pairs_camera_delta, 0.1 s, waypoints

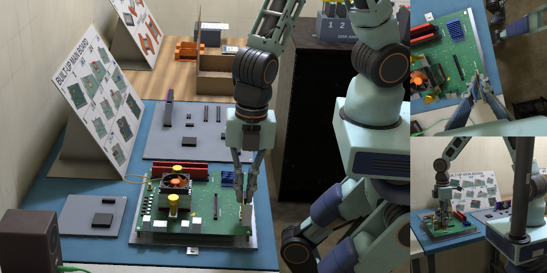R 83 118 1120, -4 88 47, 100 5 -1, 6. Base. Camera 727, 3 -88 -48

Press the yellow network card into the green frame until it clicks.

position x=+0 y=+2 z=+2 rotation rx=+0.4 ry=-0.4 rz=-0.1 grip=-6
